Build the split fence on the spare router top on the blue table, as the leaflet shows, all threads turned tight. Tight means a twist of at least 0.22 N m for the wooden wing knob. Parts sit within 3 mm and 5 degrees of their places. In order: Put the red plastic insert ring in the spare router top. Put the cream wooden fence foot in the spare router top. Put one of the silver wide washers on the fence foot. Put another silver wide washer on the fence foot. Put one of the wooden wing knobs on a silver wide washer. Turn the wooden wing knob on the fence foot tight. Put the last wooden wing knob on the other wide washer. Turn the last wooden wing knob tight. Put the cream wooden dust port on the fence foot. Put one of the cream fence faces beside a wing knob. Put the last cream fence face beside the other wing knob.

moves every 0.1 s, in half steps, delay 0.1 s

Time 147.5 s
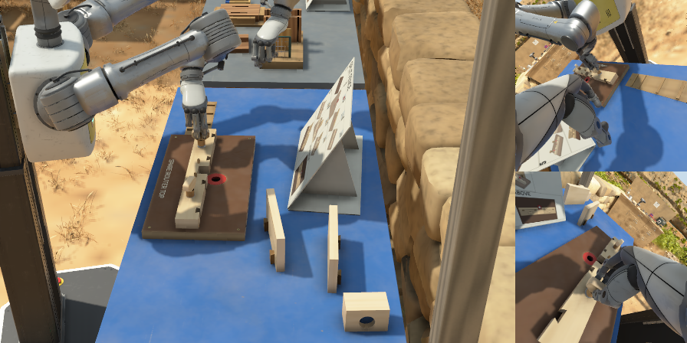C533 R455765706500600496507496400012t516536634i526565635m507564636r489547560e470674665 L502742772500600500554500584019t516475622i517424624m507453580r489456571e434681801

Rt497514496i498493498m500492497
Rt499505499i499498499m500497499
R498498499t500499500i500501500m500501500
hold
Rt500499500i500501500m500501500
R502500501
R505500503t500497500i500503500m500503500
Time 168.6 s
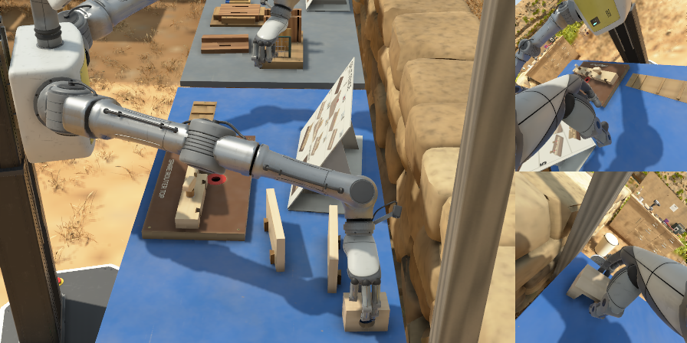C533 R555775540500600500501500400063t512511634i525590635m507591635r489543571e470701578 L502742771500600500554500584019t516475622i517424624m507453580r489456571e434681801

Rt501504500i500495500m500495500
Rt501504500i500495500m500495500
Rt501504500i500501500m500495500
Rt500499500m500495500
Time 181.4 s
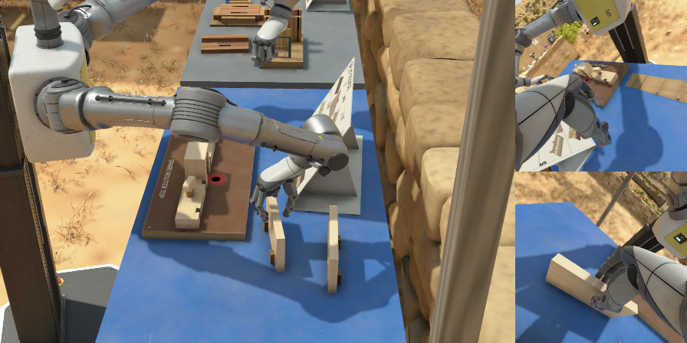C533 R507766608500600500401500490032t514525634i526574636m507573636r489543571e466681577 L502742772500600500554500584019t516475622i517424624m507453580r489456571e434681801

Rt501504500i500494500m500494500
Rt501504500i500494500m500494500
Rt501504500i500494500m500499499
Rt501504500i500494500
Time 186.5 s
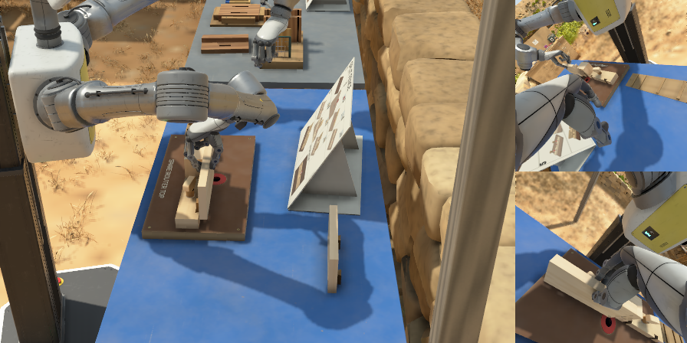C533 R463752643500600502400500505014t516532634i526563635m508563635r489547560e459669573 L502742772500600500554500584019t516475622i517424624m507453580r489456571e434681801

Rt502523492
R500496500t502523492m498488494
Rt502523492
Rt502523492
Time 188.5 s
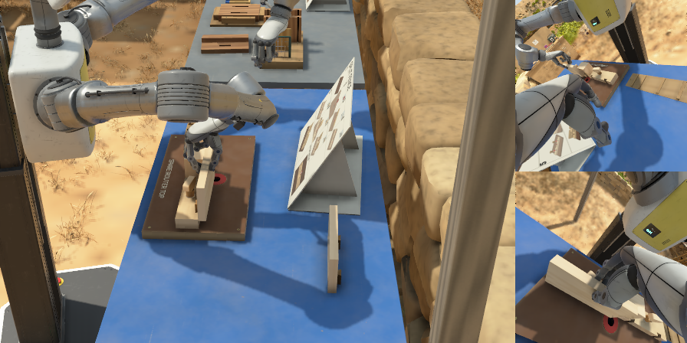C533 R462754643502600500400502507014t516532634i526563636m506563635r489547560e459669574 L502742772500600500554500584019t516475622i517424624m507453580r489456571e434681801

R497520501t502522492
R497520501t502522492
R497516501t502522492e509506508
R497512501t502523493e508502510
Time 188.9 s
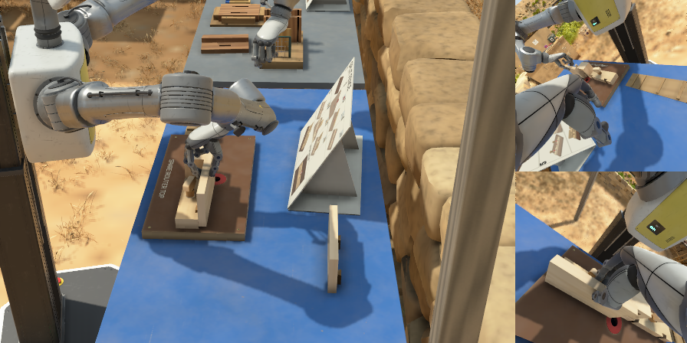C533 R462759643502600499400502507014t516532634i526563636m506563635r489547560e461671574 L502742772500600500554500584019t516475622i517424624m507453580r489456571e434681801

Rt502523493
Rt502523493
Rt502523492
Rt502523492
R497500501t501517495i498492497m500491496
R497498501t500506499i499497499m500497499
Rt500499500i500501500m500501500
hold
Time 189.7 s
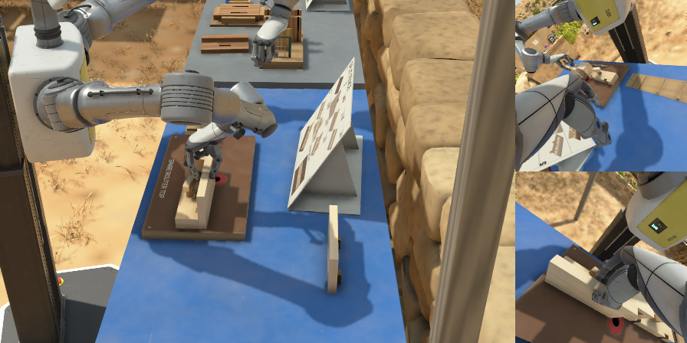C533 R462760643502600500400502507015t515532634i526563636m507563635r489547560e461671575 L502742772500600500554500584019t516475622i517424624m507453580r489456571e434681801

R500494500i500501500m500501500
R498478499t500500499i500501500m500501500
R499460497500498500500t500498500i500503500m500503500
R507452493500486500500t499494499i500509499m500508499r500498503
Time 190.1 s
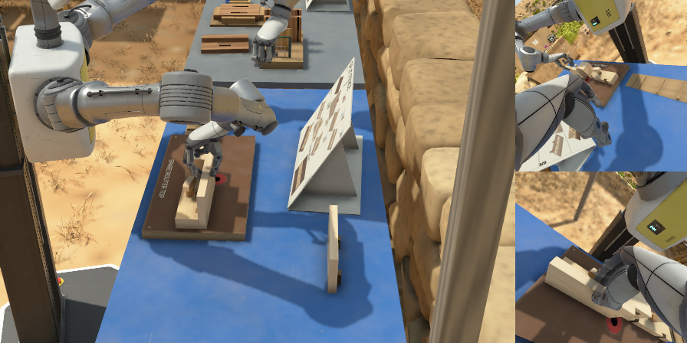C533 R462757643502600500400502506019t515530634i526566636m507566636r489547560e460670574 L502742772500600500554500584019t516475622i517424624m507453580r489456571e434681801

R519458486500476500500t499492500i500511500m500511500r500497507
R528476481497468501500t499495500r500497507
R530494477497462501500t500499500r500498507
R533502477497460501500t500501500m500501500
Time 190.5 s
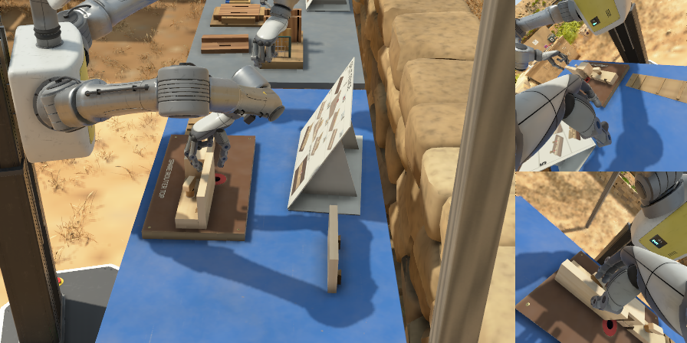C533 R467750639502600500401502488037t514523634i526576636m507576635r489544567e460667575 L502742772500600500554500584019t516475622i517424624m507453580r489456571e434681801

R532504476497460501500r500500503
R532502476498460499500e515498525
R532502476498462499500r500500501e513496524
R532502476498460499500r500500501
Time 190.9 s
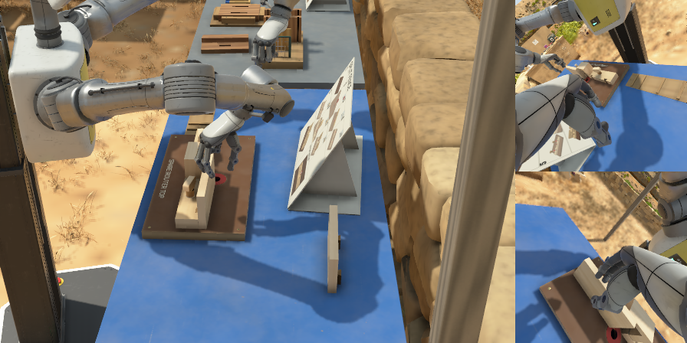C533 R474751634501600500408501460036t514524634i526577636m507577635r489543571e462668579 L502742772500600500555500584019t516475622i517424624m507453580r489456571e434681801

R532502476497460501500
R533502477498460499500
R533502477498460499500
R530502477498460499500
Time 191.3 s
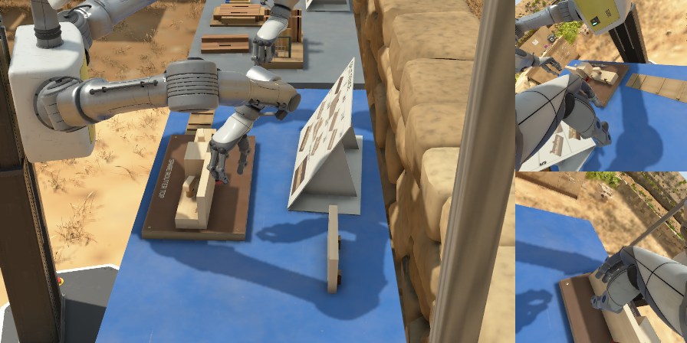C533 R481752629501600500423501436036t514524634i526577636m507577635r489543571e463667581 L502742772500600500554500584019t516475622i517424624m507453580r489456571e434681801

R530502477498460499500
R532502476498460499500
R532502476498462499500
R532502476498462499500e500492507
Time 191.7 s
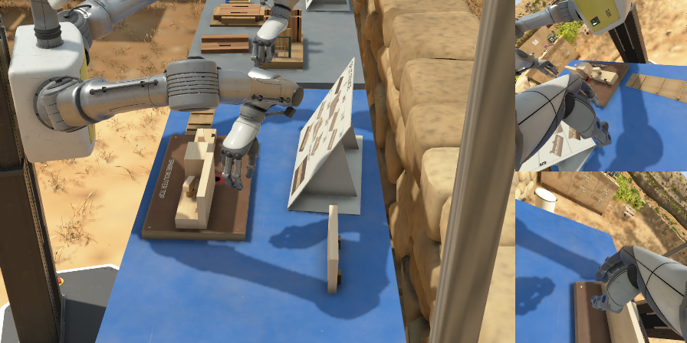C533 R488752625500600500444500417036t514524634i526577636m507577635r489543571e464667582 L502742772500600500554500584019t516475622i517424624m507453580r489456571e434681801

R532502476498460499500
R532502476498460499500
R532502476498460499500
R532502476498460499500
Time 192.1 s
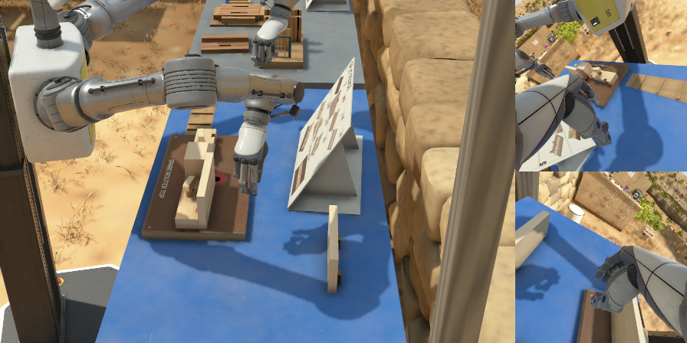C533 R496753620500600500470500405036t514524634i526577636m507577635r489543571e462666581 L502742772500600500554500584019t516475622i517424624m507453580r489456571e434681801

R533502477498460499500
R532500476499460497500
R532500476499460497500
R532502476498460499500
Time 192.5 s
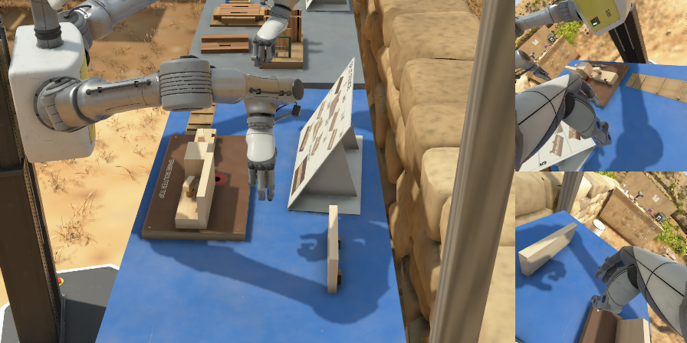C533 R503753615500600500498500400036t514524634i526577636m507577635r489543571e460665578 L502742772500600500554500584019t516475622i517424624m507453580r489456571e434681801

R533502477498460499500
R532502476499460497500
R532500476501462498500e485496483
R532500476500462500500
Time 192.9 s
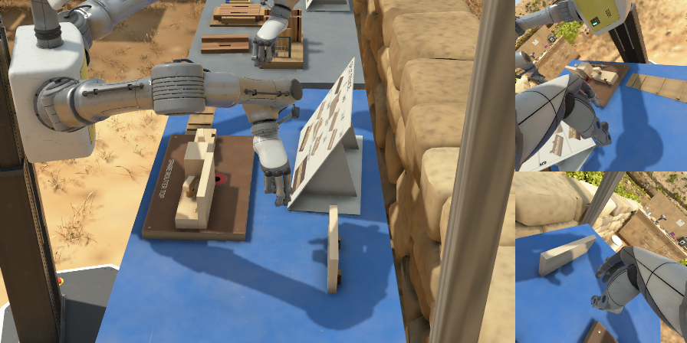C533 R510754610500600500526500404036t514524634i526577636m507577635r489543571e457665574 L502742772500600500554500584019t516475622i517424624m507453580r489456571e434681801

R532500476498460499500
R530502477499460497500
R532502476501460498500
R532502476501460498500
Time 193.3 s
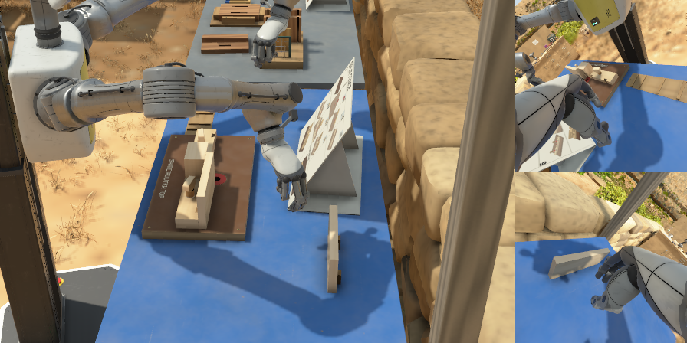C533 R517755605500600500552499415036t514524634i526577636m507577635r489543571e453665569 L502742772500600500554500584019t516475622i517424624m507453580r489456571e434681801

R532502476501460498500
R532502476500460500500
R532502476500462500500
R532502476499462497500
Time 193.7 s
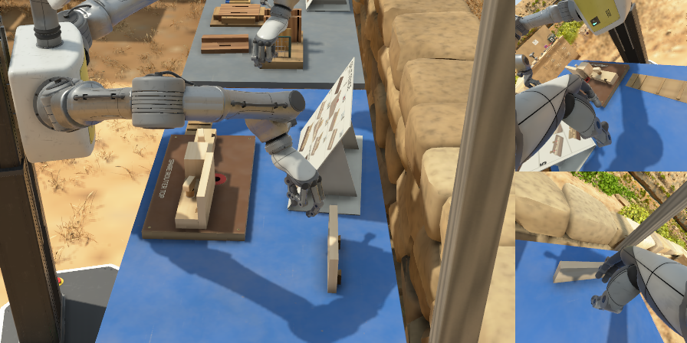C533 R524755600499600500574500433036t514524634i526577636m507577635r489543571e449667563 L502742771500600500554500584019t516475622i517424624m507453580r489456571e434681801

R532502476501460498500
R530500477501460498500
R532500476501460498500
R532500476501460498500
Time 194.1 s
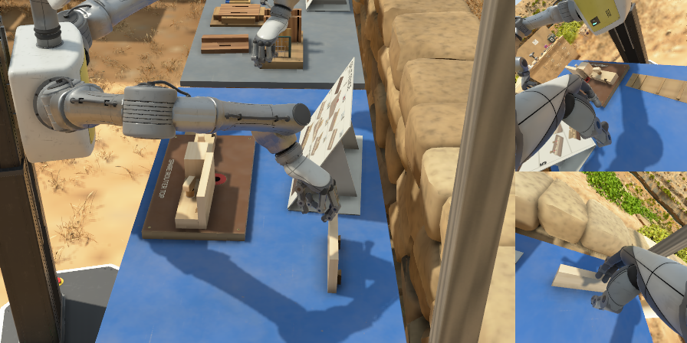C533 R532756595500600499590500457036t514524634i526577636m507577635r489543571e445669558 L502742771500600500554500584019t516475622i517424624m507453580r489456571e434681801

R530502477501460498500
R529502479501462498500e499514494
R526502479501466498500
R520508485501476498500
